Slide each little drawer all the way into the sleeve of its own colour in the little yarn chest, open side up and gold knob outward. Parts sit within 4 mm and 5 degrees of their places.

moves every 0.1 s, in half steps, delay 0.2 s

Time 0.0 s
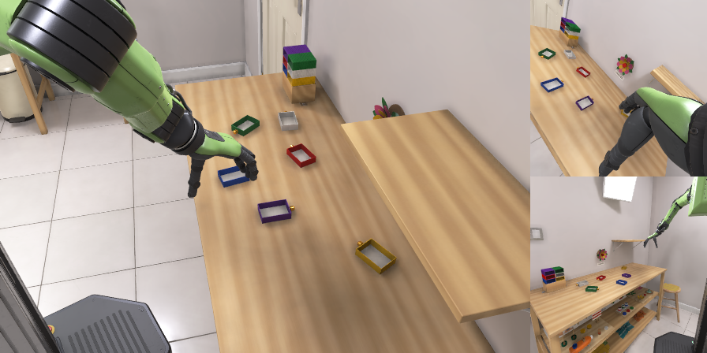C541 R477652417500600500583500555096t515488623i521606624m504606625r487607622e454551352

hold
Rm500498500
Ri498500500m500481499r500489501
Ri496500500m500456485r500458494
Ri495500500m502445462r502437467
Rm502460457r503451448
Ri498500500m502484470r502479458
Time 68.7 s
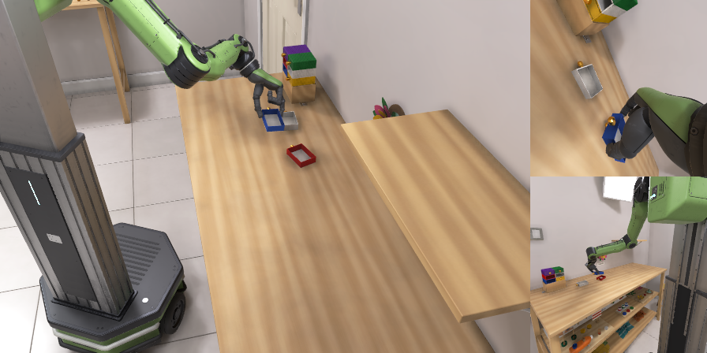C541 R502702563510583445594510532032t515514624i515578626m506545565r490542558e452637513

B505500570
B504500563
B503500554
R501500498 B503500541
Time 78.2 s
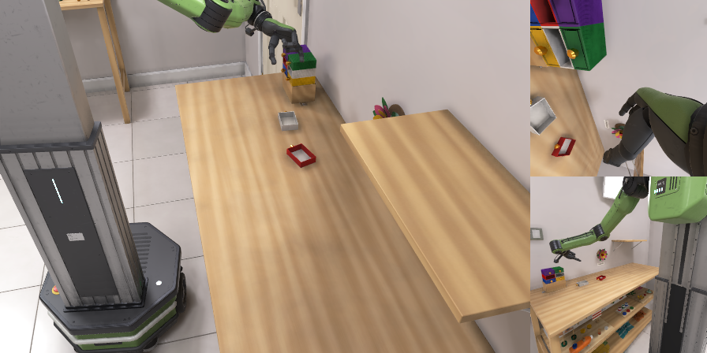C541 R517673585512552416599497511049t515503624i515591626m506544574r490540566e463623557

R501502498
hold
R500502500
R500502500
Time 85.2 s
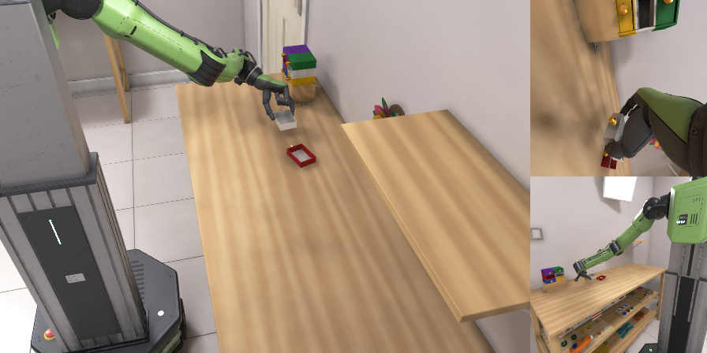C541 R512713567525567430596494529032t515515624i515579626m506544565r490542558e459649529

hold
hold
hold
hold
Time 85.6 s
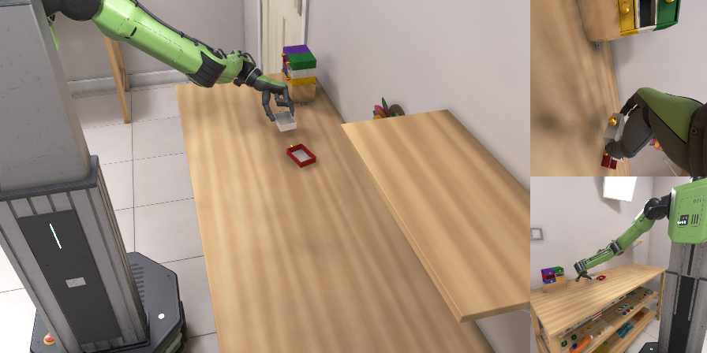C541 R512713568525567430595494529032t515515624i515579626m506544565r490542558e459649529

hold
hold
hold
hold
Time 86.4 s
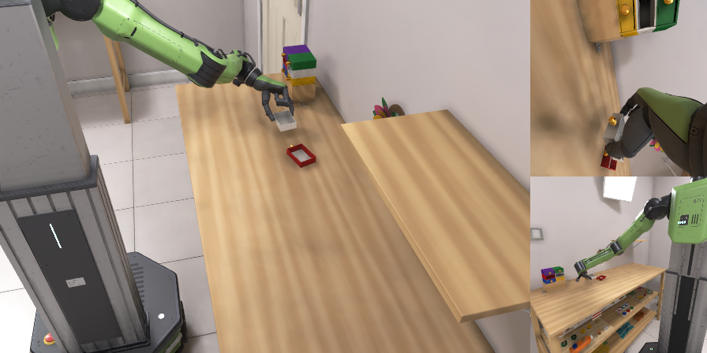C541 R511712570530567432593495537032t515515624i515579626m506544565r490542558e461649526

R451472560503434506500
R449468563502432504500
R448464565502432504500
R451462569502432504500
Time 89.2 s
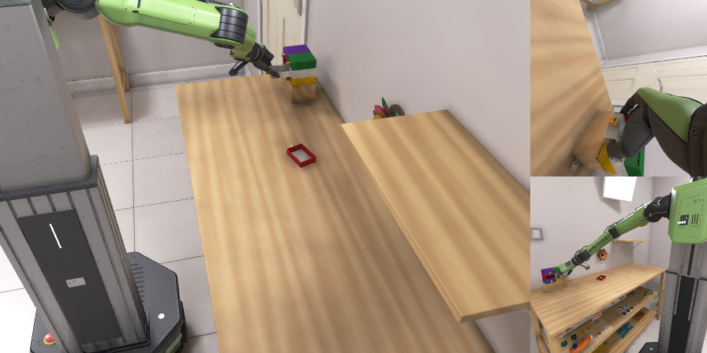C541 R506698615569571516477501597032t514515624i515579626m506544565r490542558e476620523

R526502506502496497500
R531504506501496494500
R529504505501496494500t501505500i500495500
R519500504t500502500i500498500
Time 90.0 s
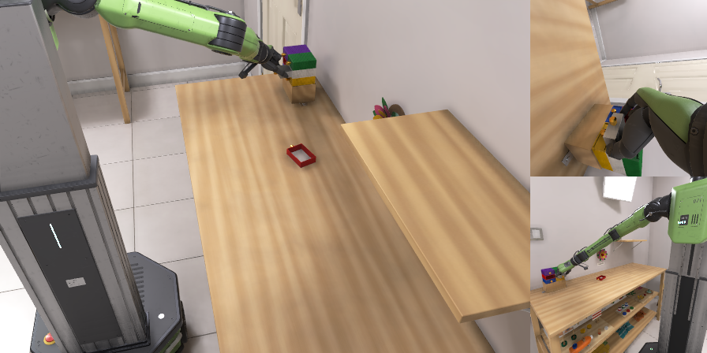C541 R514698616571568519473500596034t514513624i515581626m506544565r490542558e475625523

Rt500496500m500499504r500499504
Rm500500506r500499505
R496500500t501496500i500503500m500499507r500499506
R477500496497500501500t501493500i500506499m500500505r500499504
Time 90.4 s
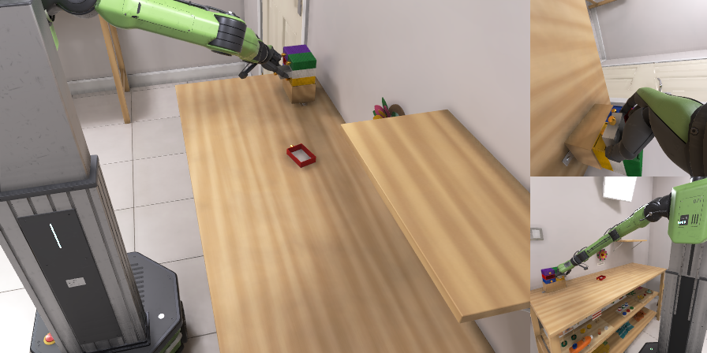C541 R514699616571568519473500596040t514509624i515585626m506544568r490541561e475625523

R458502492496502502500m500500503r500499503
R451502501i500503500
R451502516503500499500t500499500m500500501r500500501
R457502530505498499500
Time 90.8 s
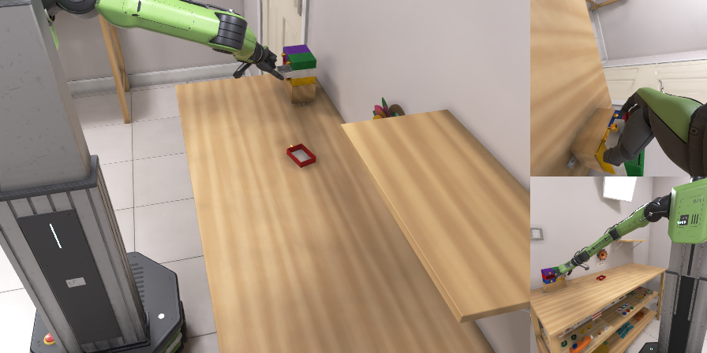C541 R507699615571569518474502597049t515503624i515591625m506544574r490540565e475624523

R464502537506498497500
R483500534505500496500
R503498530505500496500
R523496520504500498500
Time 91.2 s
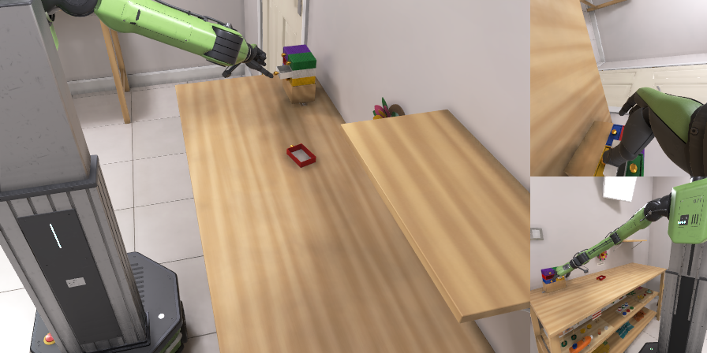C541 R500699622572566521474499596049t515503624i515591625m506543574r490540566e471634523

R534496513504500498500
R541496510504500498500
R540498512504500498500
R534498508504500498500
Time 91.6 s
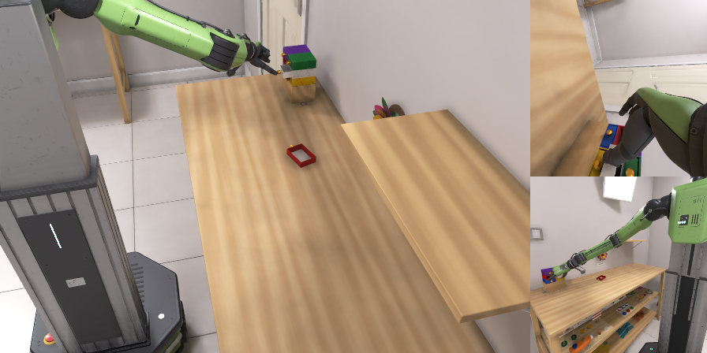C541 R506699626573564522474496596049t515503624i515591625m506544574r490540566e469637526

R525498508504500498500
R514498504
hold
R502498501
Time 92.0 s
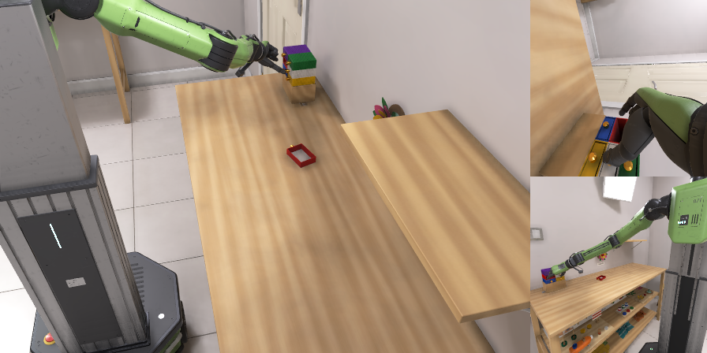C541 R512698627574563524474494596050t515502624i515591625m506543574r490540566e468638528

hold
hold
hold
Rt499502501
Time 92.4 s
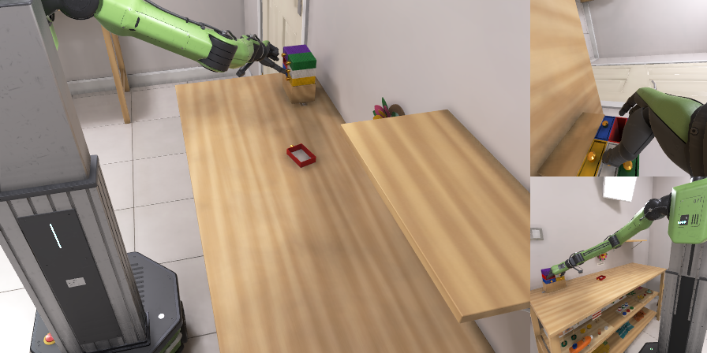C541 R512698627574562524474494596050t516502624i515591625m506544574r490540566e468638528

R491500499
R471500495496500502500
R458508480494506503500
R467528458488522505500t500499500
R484546435485536505500t500499499
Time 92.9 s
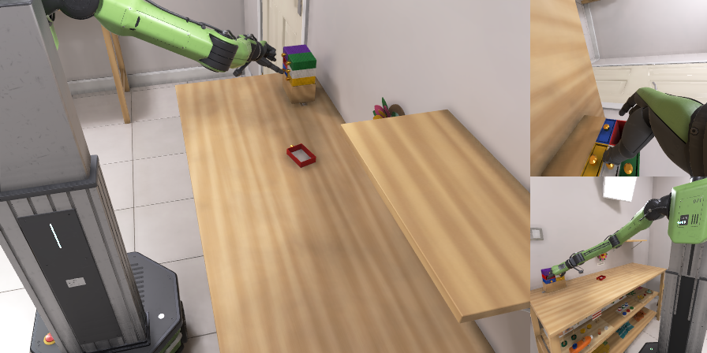C541 R507699625574564521475496597048t515504625i515591625m506544574r490540566e468637526

R502556418483542506500
R513556406482544503500
R518550397483544502500
R520540394487542499500
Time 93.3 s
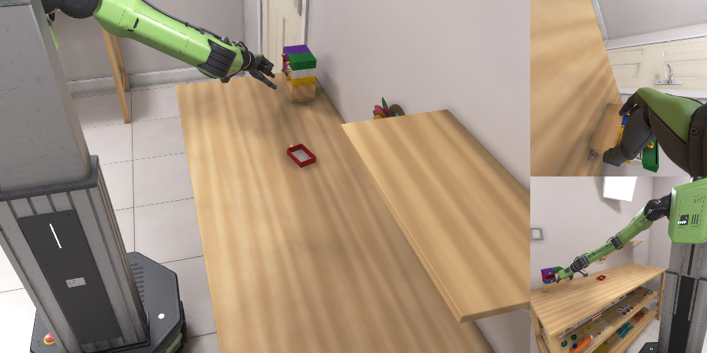C541 R506710608573567492504508600049t515503624i515591625m506544574r490540566e467641522

R521528392490542497500
R522518390492544493500
R525508390493546489500
R528498389495546485500
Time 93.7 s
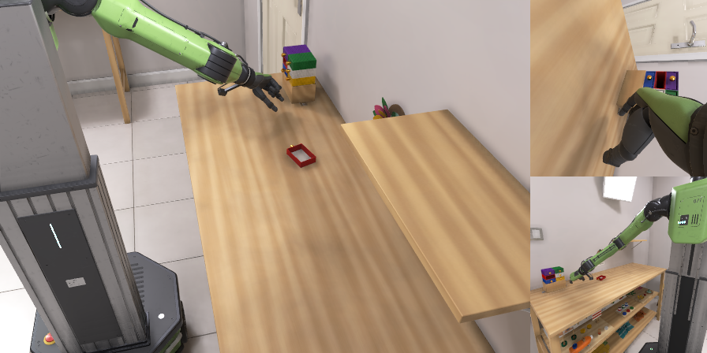C541 R511716584568564464535515592049t515503624i515591625m506544574r490540566e468641516

R528490389498546480500
R527486391501548478500
R526486392502550476500
R522492406504546477500
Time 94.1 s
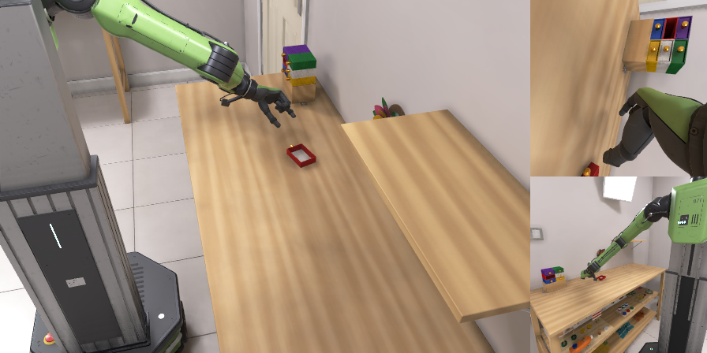C541 R516715562560556444562510578049t515503624i515591625m506544574r490540566e469638512

R516500433506538482500
R511504462506528490500
R505502484503514495500
hold
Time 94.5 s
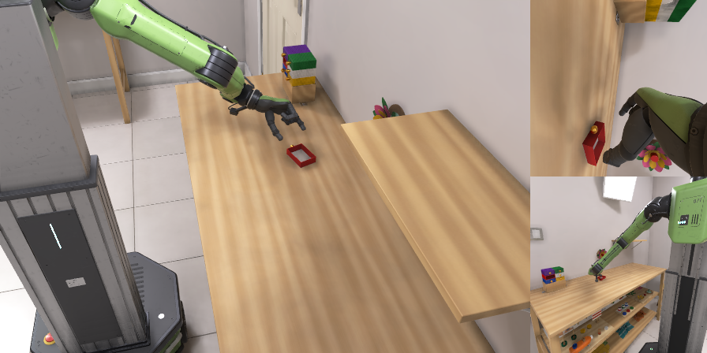C541 R519714543547551428585496553049t515503624i515591625m506544574r490540566e468641509

hold
hold
R506516490498500503500
R512534479498502508500
R514540476500502507500
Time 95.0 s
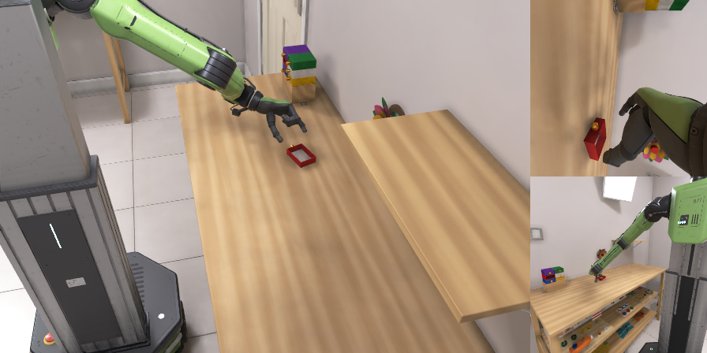C541 R520714543546551428586496552049t515503624i515591625m506544574r490540566e467641509

R511536477503502506500t500506500i500496500
R510528483506500506500i500495500
R507520488t500505500
R504510493503500502500t500503500i500498500
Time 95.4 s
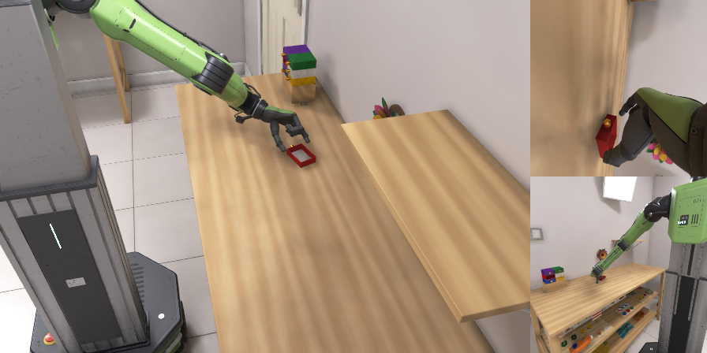C541 R522722537542554427587500550045t515506624i515588625m506544574r490540566e465645508

Rt500508500i500493500m500500498r500500498
Rt500502500i500498500m500501500r500500501
Rt500506500i500494500m500500498r500500499
Rt500505500i500494500m500500501r500500501
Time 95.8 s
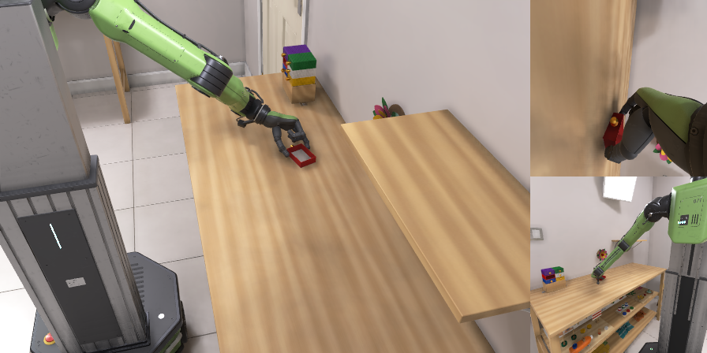C541 R523724536542556428586500550036t515512624i515582625m506544573r490540565e465645507

Rt500501500i500499500
Rt501504500i501495500m500499500r500500499
Rt501506500i501494500m500500497r500500497
Rt500508499i500492499
R498500499m500500497r500500497
Rt500508499i500492499m500500497r500500497
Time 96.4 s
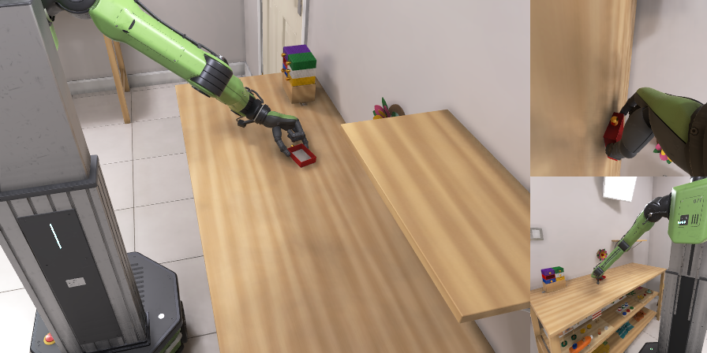C541 R523724536542556428586500550033t515514624i515580626m506543572r490540564e465645507

Rm500500497
R500496500m500500497r500500497
R499480502499498495500
R496464507498494492500m500500497r500501498
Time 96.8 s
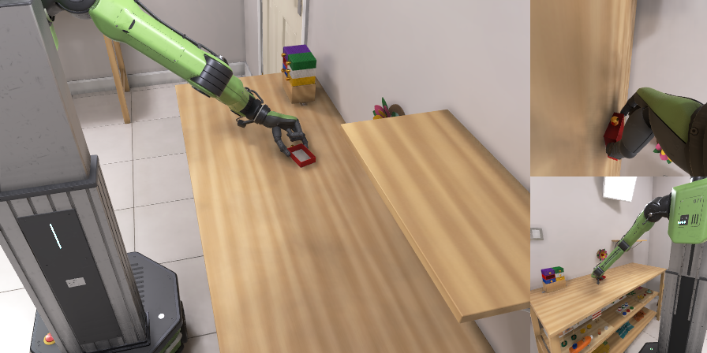C541 R523724536542556428586500550032t515515624i515579625m506544568r490540560e465645507

R488460528495482497500
R477468556493470505500
R466480582494462515500m500501499r500502499
R456490599496458519500
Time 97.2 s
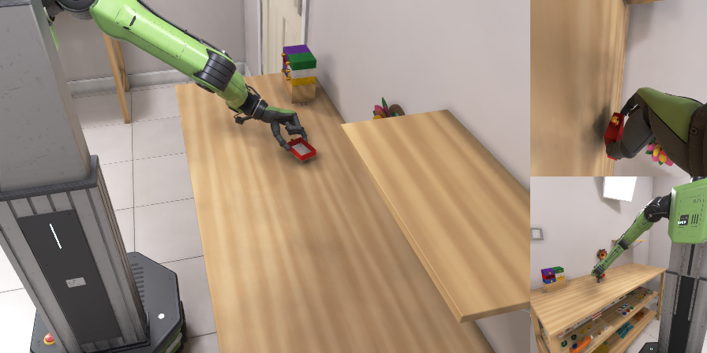C541 R522717540550553431581499558031t515515624i515579625m506544565r490541558e469639507

R452492606501458519500
R448492604502460517500
R448488604501460514500
R448484604502458513500
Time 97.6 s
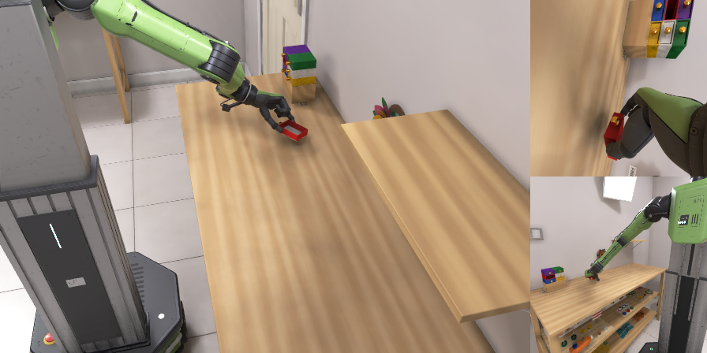C541 R513715562561559447560509580032t515515624i515579625m506545564r490543557e470637511

R449478603503458511500
R450472598503460506500
R451464596504460505500
R454460596505460503500
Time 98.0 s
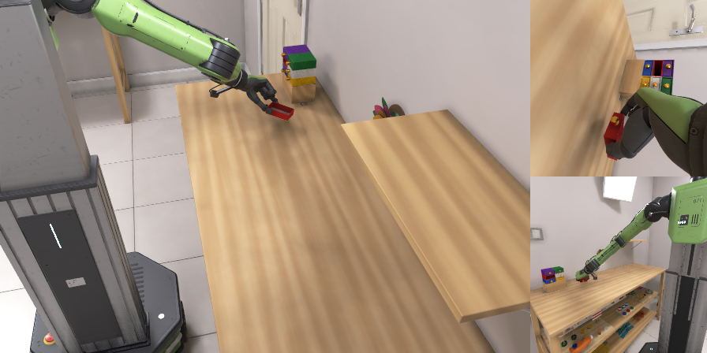C541 R503711585569565467532513594032t515515624i515579625m506545564r490543557e470637516

R458454596507460500500
R464452597508460498500
R471448594510460494500
R478448589511464493500
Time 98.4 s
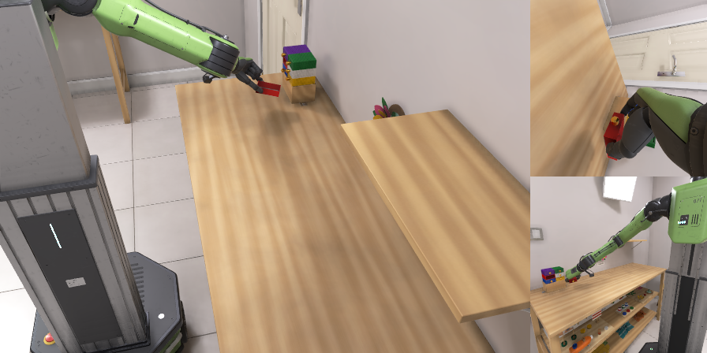C541 R493702607574566491503509600032t515515624i515579625m506545564r490543557e469638521

R485454573510470494500
R489468551507478495500
R496480527
hold
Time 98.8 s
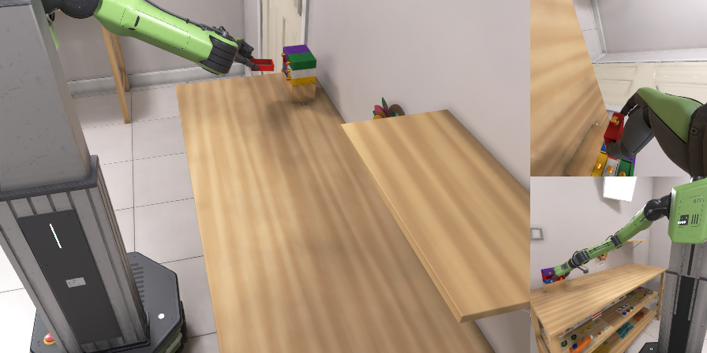C541 R489693625577563514479503598032t515515624i515579625m506545564r490543557e468638525

R500498500500500500500
hold
R500500500
R500510500e500508500
R500526500e500526500
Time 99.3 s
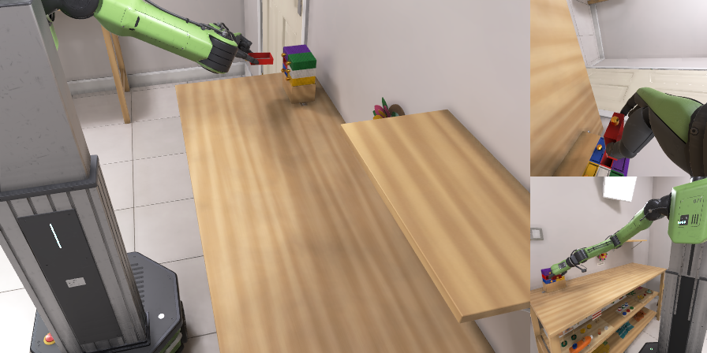C541 R489691627577561517477502597032t515515624i515579625m506545564r490543557e468638526

R500540500e500540500
R500546500e500544500
R500540500e503540499
R498526499e503526499
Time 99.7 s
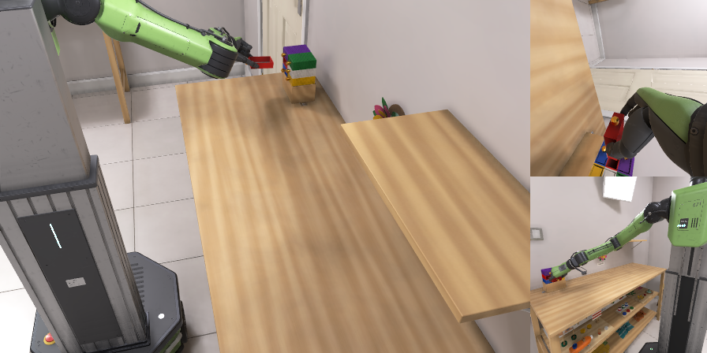C541 R489696627577562517477502597032t515515624i515579625m506545564r490543557e468643526

hold
Rt499507500i502493500
hold
hold
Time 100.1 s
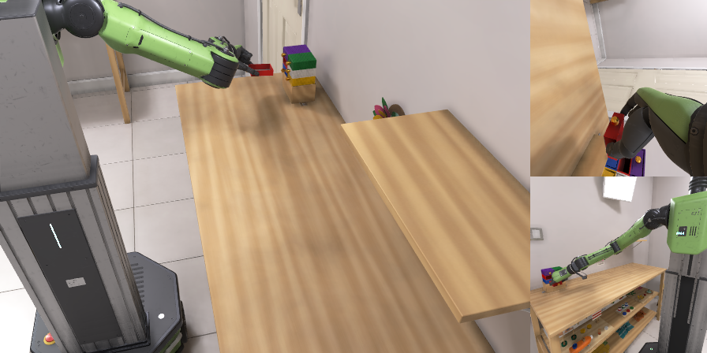C541 R489702627577562517477502597032t515515624i515579625m506545564r490543557e468649526

R521482508504500498500
R543466514506500497500
R549474512505500496500
R540492507502500497500
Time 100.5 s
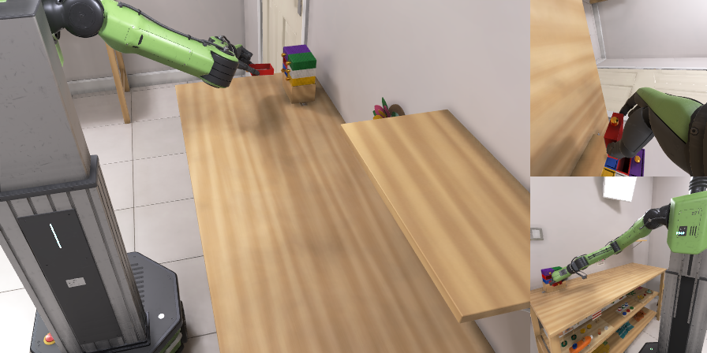C541 R492699628578560518477501597032t514515625i516579626m506545564r490543557e470645527

R528500507t502507499i500493499
R518500506501500498500
R512500503
R512498503501500498500
